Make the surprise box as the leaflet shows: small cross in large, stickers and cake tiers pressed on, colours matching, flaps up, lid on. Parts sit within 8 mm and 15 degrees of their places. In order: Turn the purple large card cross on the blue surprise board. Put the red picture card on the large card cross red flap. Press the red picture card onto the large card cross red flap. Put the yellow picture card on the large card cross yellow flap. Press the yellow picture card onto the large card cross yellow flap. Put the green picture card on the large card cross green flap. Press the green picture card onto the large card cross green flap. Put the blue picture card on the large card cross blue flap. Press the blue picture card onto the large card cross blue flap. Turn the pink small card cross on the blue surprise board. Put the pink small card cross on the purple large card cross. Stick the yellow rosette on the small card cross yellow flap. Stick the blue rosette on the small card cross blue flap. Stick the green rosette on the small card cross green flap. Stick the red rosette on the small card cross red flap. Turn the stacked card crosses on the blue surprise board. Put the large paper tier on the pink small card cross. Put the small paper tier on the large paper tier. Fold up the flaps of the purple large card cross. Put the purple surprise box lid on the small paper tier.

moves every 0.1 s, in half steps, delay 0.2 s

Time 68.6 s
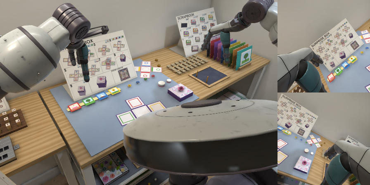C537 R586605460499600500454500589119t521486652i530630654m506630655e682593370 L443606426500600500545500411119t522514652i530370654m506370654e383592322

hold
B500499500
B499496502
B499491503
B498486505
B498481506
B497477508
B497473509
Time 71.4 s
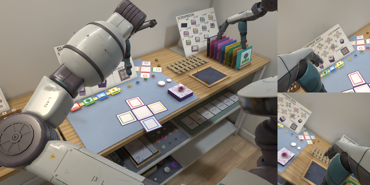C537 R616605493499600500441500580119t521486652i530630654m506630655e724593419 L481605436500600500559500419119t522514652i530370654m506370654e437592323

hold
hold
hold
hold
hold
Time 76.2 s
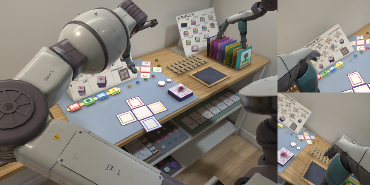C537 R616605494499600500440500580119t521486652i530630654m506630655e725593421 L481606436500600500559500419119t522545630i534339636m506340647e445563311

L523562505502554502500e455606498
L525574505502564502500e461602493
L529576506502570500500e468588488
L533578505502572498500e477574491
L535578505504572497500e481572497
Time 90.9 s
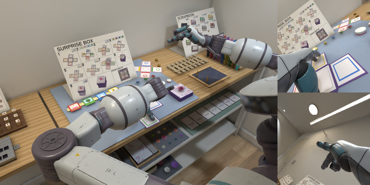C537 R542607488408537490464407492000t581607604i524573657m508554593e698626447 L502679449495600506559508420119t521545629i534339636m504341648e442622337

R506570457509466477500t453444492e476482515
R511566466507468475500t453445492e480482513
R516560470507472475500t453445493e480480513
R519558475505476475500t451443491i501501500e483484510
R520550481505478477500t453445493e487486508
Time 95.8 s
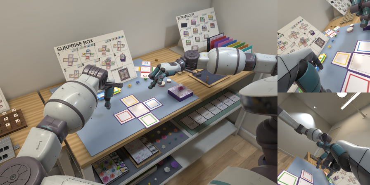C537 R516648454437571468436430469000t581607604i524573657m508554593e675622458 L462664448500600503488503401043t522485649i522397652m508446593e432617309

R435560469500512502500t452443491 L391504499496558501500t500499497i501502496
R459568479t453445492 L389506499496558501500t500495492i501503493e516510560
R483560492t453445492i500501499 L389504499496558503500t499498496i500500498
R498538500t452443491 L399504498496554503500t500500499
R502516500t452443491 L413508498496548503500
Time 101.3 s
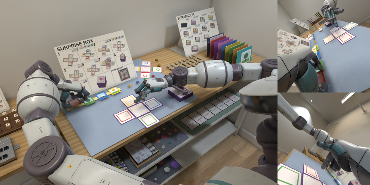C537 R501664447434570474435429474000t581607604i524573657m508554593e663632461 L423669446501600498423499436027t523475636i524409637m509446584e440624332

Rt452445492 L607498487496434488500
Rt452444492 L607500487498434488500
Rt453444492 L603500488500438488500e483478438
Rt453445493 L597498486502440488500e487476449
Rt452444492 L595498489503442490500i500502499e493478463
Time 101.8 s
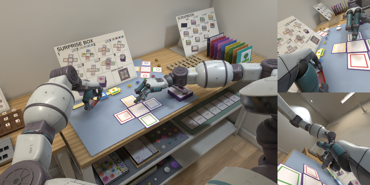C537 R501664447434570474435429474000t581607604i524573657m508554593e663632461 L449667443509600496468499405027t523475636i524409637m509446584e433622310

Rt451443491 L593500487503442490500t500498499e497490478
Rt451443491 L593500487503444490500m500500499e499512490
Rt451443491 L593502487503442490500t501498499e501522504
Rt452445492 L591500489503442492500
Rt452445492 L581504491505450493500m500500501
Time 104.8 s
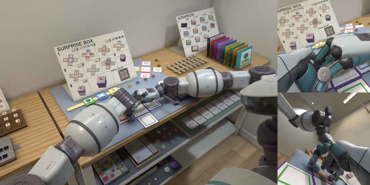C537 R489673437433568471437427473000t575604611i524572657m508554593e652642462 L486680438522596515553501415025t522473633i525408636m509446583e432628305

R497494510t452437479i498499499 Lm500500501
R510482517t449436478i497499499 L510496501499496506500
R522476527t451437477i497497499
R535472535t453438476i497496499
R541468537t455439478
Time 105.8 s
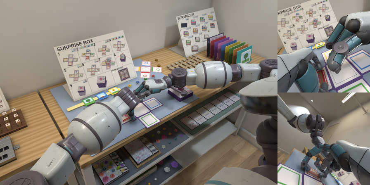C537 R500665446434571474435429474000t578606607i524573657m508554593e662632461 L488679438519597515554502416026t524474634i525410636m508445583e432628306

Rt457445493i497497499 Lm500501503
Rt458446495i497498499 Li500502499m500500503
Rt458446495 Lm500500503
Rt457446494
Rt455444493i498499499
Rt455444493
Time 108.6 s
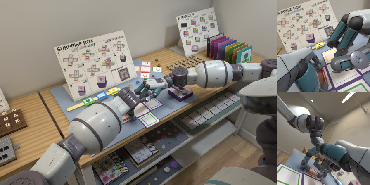C537 R500664446434571474434429474000t584602610i525564655m508554593e663632461 L487679438519597515555502416026t524474633i525409635m508446586e432628307

Rt513489499i500501500
Rt513489498
Rt512489497
Rt510490496
Rt483488512i500497499
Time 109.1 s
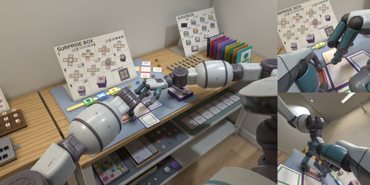C537 R500664446434571474434429474000t609585607i525563655m508554593e663632461 L487679438519597515555502416026t524474633i525409635m508446586e432628307

Rt452487516
Rt430485504
Rt437486483
Rt462488480
Rt485496487
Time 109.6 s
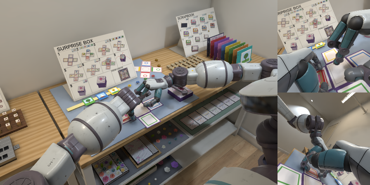C537 R500664446434571474434429474000t569567621i526557653m508554593e663632461 L487679438519597515555502416026t524474633i525409635m508446586e432628307

Rt492499494
hold
Rt498501497
R493504495t499501497
R476514485t499501497
R460524475t499502497
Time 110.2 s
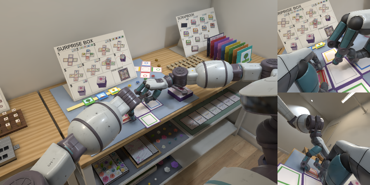C537 R500664446434571474434429474000t532553604i526560654m508554593e663632461 L487679438519597515555502416026t524474633i525409635m508446586e432628307

R451530468
R455532470
R464532477t499502498
R478528485
R489526491
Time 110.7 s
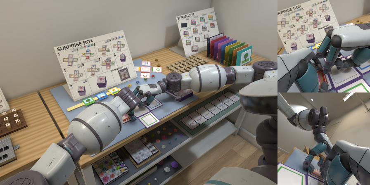C537 R491670440434571474434429474000t530553601i526559654m508554593e654636463 L487679438519597515555502416026t524474633i525409635m508446586e432628307

R495520495
hold
R500506500
hold
Li500503499
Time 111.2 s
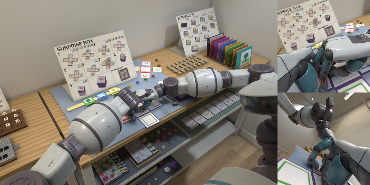C537 R488675438434571474434429474000t530554601i526560654m508554593e651639462 L487679438519597515555502416026t523474633i525409636m508446586e432628307

hold
Lt501498499
Lm500500501
Lt501499501i500502501m500500502
R500508500 Lt499502503i499498504m500500504
Lt502506506i499495505m500500506
L500500500t502507505i499494504
Lt502508505i499493504
R498506500 Lt502508503
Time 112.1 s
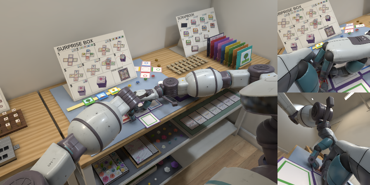C537 R488675438434571474434429474000t530554600i526560654m508554593e651640462 L487679438519597515555502416027t523474637i524408640m508446591e432628307

Lt499507502i499496502
R500506502 Lt501508502
R500508502 L500508500t499507502
L500508500t496506501
R498508500 L500508500t495506502
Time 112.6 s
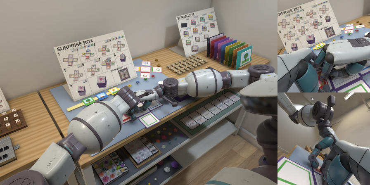C537 R488676438434571474434429474000t530554600i526560654m508554593e651640462 L487678438519597515554502416034t525479639i523403642m508446593e432627307

Ri500499499 L500506500i500500499
Li500501499
Lt497504501i500502499
Lt498503500
Ri500500499
Li500501500
Lt499502500
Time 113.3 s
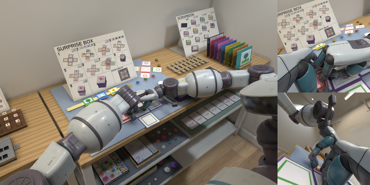C537 R488676438434570474435429474000t530554600i526560654m508554593e651640462 L488677438520597515555502416037t522482640i523403642m508446593e432627307

Lt499501500
Ri500501500
Lt499500500
hold
Lt499499499
R502502502 L498504498t500499499
R505490505 L498498498
R518474514i500501500 L494486499t500499500e497486494
R538454525 L491476495t501499501
R551444531500506500500 L479462491500504500500t501500501
R548448528500518500500 L460450491498514502500
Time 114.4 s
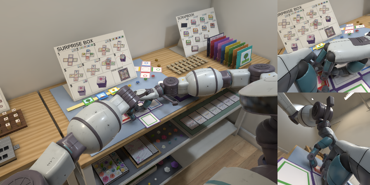C537 R489674439434571474434429474000t530554600i526560654m508554593e652638462 L487677438519597515555502416035t522481639i523403642m508446593e432626306

R533460520500528500500 L451448511497530505500e493456477
R517474508500536500500 L459470542495550507500e502458516
R508484501498542500500 L474488572495566509500e509474549
R504488499500548500500 L482498585497572510500e516494572
R504486499500554500500 L481498583499570510500
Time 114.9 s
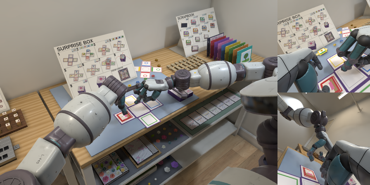C537 R499662445431571486431429486000t530554600i526560654m508554593e665628461 L479666439519598509537502407035t523480640i523403642m508446593e431618303

R504480497502556502500 L483496581499568510500
R503484495502558502500e469482510 L482498577501568510500
R501484496500558500500e450488515 L485498581504570512500
R499484496500560500500e426494518 L483500579506570511500e550528610
R500482498502562500500e402502518 L483500579506570511500
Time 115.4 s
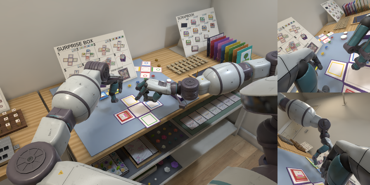C537 R500659446431570517432429518000t530554600i526560654m508554593e665621462 L474665459511599498477500403035t523480640i523403642m508446593e437619325

R500492498502566500500e377512517 L484502571505564509500
R498510498502568498500e359526514 L488502560505554509500
R499532494502556498500e369538504 L490514544505540507500
R497548494502534498500e417542499 L492532529503526506500
R499546496e459530496 L494538515501514504500
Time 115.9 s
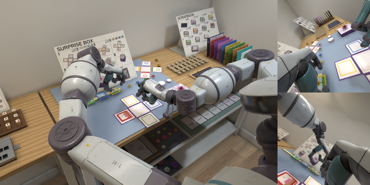C537 R501656448449571549450429550000t530554600i526560654m508554593e641623465 L469666478503600498428501431035t523480640i523403642m508446593e451623352

R500528500 L501524506500506502500
R500508500502502500500
hold
R498500498
hold
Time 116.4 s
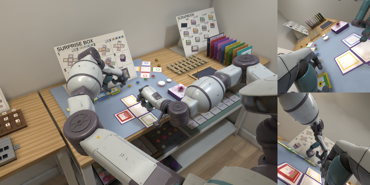C537 R501664448458571557458429557000t530554600i526560654m508554593e631629465 L469671482501600500419500441035t523480640i523403642m508446593e457625360

hold
L502520498500502500500
L503536495500504500500
R500500500 L501542496
L500530500
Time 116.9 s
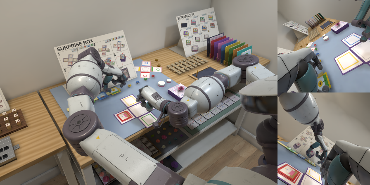C537 R501664448458571557458429557000t530554600i526560654m508554593e630629465 L468672482500600500419500441035t523480640i523403642m508446593e457626359

L500518500
hold
hold
hold
Lt501498497i501501497
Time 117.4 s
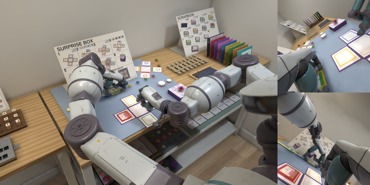C537 R501664447458571557458429557000t530554600i526560654m508554593e630629465 L469678481501600500418501442035t523480640i523404641m508446593e458629359

Lt501495494i501504494
Lt501495494i501505494
Lt500498499i500501500
Lt500500503i500501502m500500499
Lt500499504i500502502m500500497
Lt500498502i500503500m500501496
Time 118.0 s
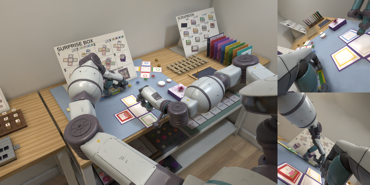C537 R501664447458571557458429557000t530554600i526560654m508554593e630629465 L469679481500600500418500442029t524476635i524407637m508446593e458629359

Lt500497499i500503499m500500496
Lm500500496
Lm500500497
Lm500499497
hold
hold
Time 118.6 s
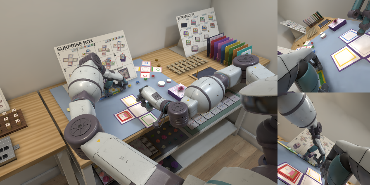C537 R501664447458571557458429557000t530554600i526560654m508554593e630629465 L469678481500600500418500442029t523476636i524408637m509446586e458629359

L500494500
L500482500
L500462500i500502499
L505446495
L527448476493502495500
L552460454486502490500e481488476
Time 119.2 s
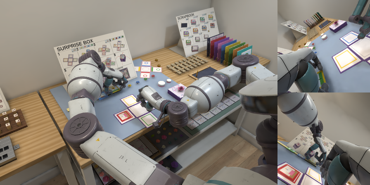C537 R501664448458571557458429557000t530554600i526560654m508554593e630629465 L469674481500600500418500442027t523475636i524409637m508445585e457628359

L570478438482504486500e475500467
L577492431482504486500e473508463
L579506430482504484500e477520467
L574516435482504484500e482522470
L550532455486502488500
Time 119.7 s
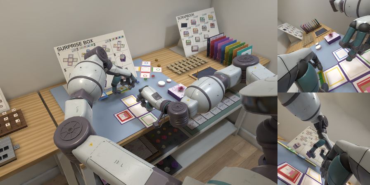C537 R501664447458571557458429557000t530554600i526560654m508554593e631629465 L484667468508599489417500444027t523475636i524409637m508445585e452626353

L525544478491502493500
L507534493
L502516500
hold
hold
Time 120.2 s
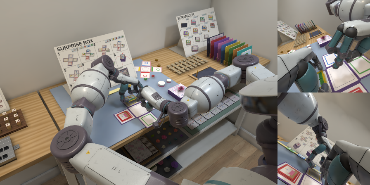C537 R501664448458571557458429557000t530554600i526560654m508554593e630629465 L493673460514597480416501446027t523475636i524409637m508445585e450632349

hold
R489512520 L498512502
R475524540e498506498 L499522504
R467532553e496506499 L499530504500498500500
R467532551e494508499 L499526504
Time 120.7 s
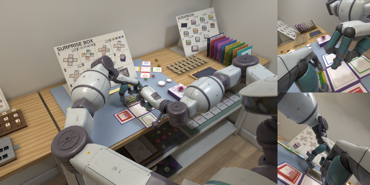C537 R500666450458571557458429557000t530554600i526560654m508554593e630629465 L493675460514597480416501446027t523475636i524409637m508445585e450632349

R475534540e496514499 L498518502
R484534529e496514499 Li500502499m500500499
R490530518 Lt500499499
R495526509
R498514502 Li500501499
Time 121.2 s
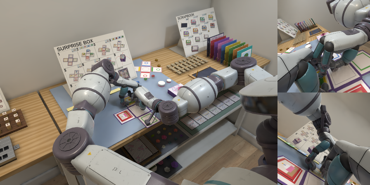C537 R493674460458571557458429557000t530554600i526560654m508554593e629632465 L493679461514597480417501445027t524475636i524409637m509445584e451634349

R500506500
Li500502499
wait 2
Li500501499m500500501
Lt499501502i500499502m500501504
R500506500i499501500 Lt500504504i499496504m500500507
Lt502505504i499496504m500500507
Ri499502501 Lt502506504i499496503m500500505
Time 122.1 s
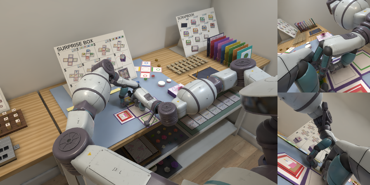C537 R493676461458570557458429557000t530554600i526560654m508554593e629633465 L493679461514597481417501445027t523475635i524409636m509445585e451635349

Lt502507503i499497502
Ri499500500 Lt501505502i499497502
Ri500498499 Lt500505502
Lt499505502
R498504502 Lt497506502
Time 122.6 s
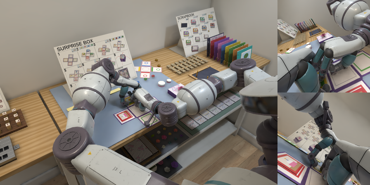C537 R493676460458570557458429557000t530555600i525562654m508554593e629634464 L493678461514597481417501445032t525478639i523404641m508446593e451634349

Ri501495498 Lt496506502i500498501
Ri500496499 Lt494506502
R500496498 L496510499
R503484494i501495498 L496508501t496506501
R513466480i500497499e506480503 L496504501
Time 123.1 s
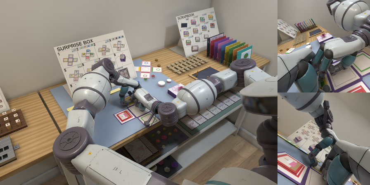C537 R493676461458570557458429557000t530555600i526561654m508554593e629634464 L493678461514597481417501445034t524479640i523403642m508446593e451634349

R527448460i500501500e511470505 L498498500t497505500i500501499
R540442442500492500500i500499500e527470502 L494488503t498503500
R551448430500482500500i500501500e553472503 L491474511t499501500
R559462427500466498500i500501500e587472498 L477458523502500500500t502497500
R564474424500452498500i500501500e624470493 L456446534502500502500t503496500
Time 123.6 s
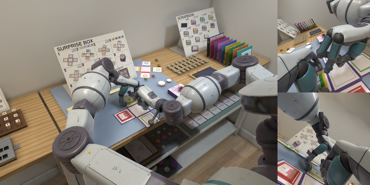C537 R497669455457570557458429556000t530554600i526560654m508554593e632629465 L493677461514597480417501445039t520484640i523403642m508446593e451633349

R570480422500442500500i500499500e653470483 L429452526505498503500
R571480415498436500500i500500501e664470471 L410470504509498507500
R569494416498436498500i500499500e656484460 L393488483511496509500
R562518421498440498500i500499500e637500457 L386494476512496511500
R547544443498454500500i500499500e598516464 L386496476512496511500
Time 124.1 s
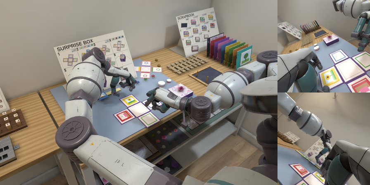C537 R513660433439570536439429534000t530555600i526560654m508554593e661622463 L480667466513598484417502444035t523480640i523403642m508446593e452627353

R526558472498474500500 L390498477512498511500
R507552493 L390498477512498511500
L390502477512498511500e481490468
R498508500i500499500 L406514479509496509500e484494474
L440530486507498507500
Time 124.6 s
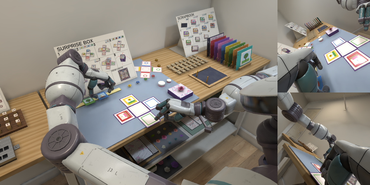C537 R523668420431571515431429514000t530555600i526560654m508554593e681626456 L451665461505600495418501442035t523480640i523403642m508446593e446625344

Ri500499500 L475538493
L492526501
hold
hold
hold
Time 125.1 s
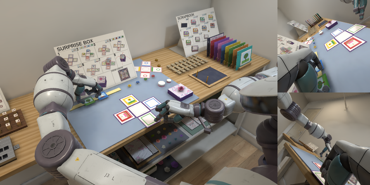C537 R522669420431571514431429514000t530555600i526560654m508554593e681627456 L437671458500600500419500441035t523480640i523403642m508446593e444626340

hold
L498520502500502500500
L498538502
L498542502500502500500
L498530502
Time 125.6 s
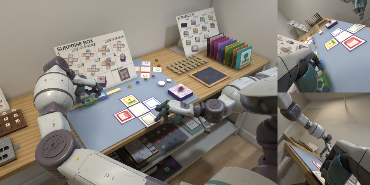C537 R522669420431571514431429514000t530555600i526559653m508554593e681626456 L436672458500600500419500441035t523480640i523403642m508446593e444627340

L500514500
hold
hold
hold
Lt501498497i501502497
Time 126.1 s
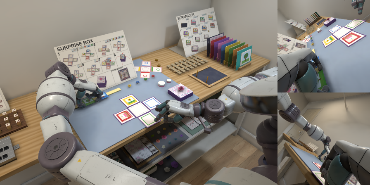C537 R522669420431571514431429514000t530555600i526559653m508554593e681626456 L436678458500600500419500442035t523480640i523403641m508446593e445630341

Lt501495494i501505494
Lt501495494
Lt500498499i501505497
Lt500500503i500501502
Lt500499503i500501502m500500497
Lm500501496
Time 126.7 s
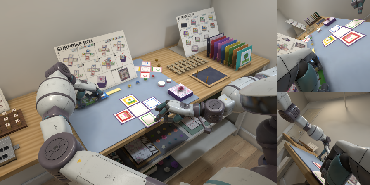C537 R522669420431571514431429514000t530555600i526559653m508554593e681626456 L436679458500600500419500442028t524476634i524408636m508446593e445630340

Lt500497499i500502499
Lm500500496
hold
Lm500499497
Lm500499498
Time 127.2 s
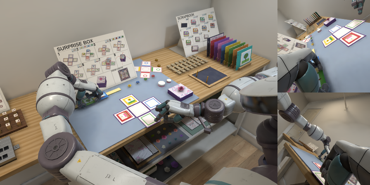C537 R522669420431571514431429514000t530555600i526559653m508554593e681626456 L436678458500600500419500442028t524476637i524409637m509447588e445630340

hold
hold
L500494500
L500482500
L500460500i500501499m500500499e496472501
L506444499500494500500e492470489
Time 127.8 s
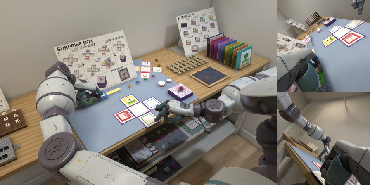C537 R522669420431571514431429514000t530555600i526559653m508554593e681626456 L436678458500600500419500442028t524475636i524409637m509445585e445630340

L525448492498470500500e475482451
L548468483498442498500t500499499e455486411
L557484478500430498500i500502499e449460394
L557490478501430496500e458434401
L557498478501432496500t501498498i501503498e471426419
